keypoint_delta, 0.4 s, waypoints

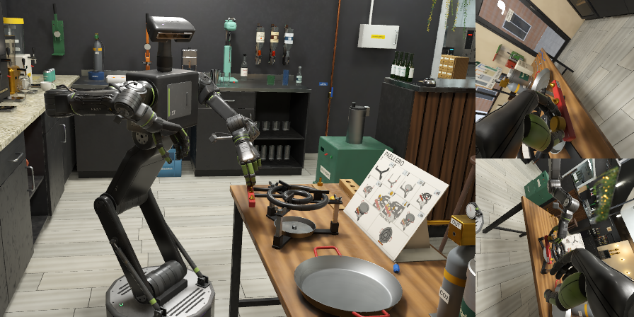R -179 422 1413, 37 91 -19, 63 -9 77, 27, tips 15 26 125, 21 68 126, 4 68 125, -13 69 122, -27 70 109. L 70 563 1628, 29 96 -3, -14 8 99, 22, tips 14 -28 124, 24 -65 125, 5 -66 125, -10 -43 56, -22 -42 51. Base. Camera 734, 1 28 96, 100 -5 0

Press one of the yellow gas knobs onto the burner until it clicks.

R500501500497499497503499504t500500500i500501500m500501500r500500500l499500500 L500494500502499486498501514t505467486i498515495m500515494r500500500l501501500 B500500500
